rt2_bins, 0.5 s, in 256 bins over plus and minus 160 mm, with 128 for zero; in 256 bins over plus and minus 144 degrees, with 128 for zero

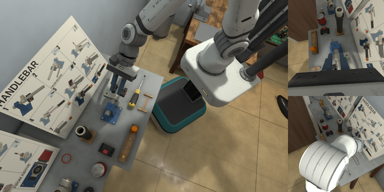R 580 -70 162, 52 34 -78, 52 -86 -3, 21. Camera 685 174 745, -30 -26 -92, -85 52 13

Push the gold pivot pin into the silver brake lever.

0 115 70 112 133 117 139 205
